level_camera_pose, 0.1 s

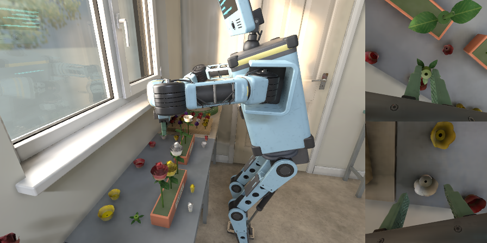R -140 531 1116, -17 99 -2, 16 1 -99, 62. L -106 405 839, -1 100 1, 17 1 -99, 17. Base. Camera 590, -1 39 92, 100 3 0
R465633529483599498516501401062 L474601460499600501517501401017 B500500500

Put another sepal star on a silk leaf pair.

L481595468500600500518500402014
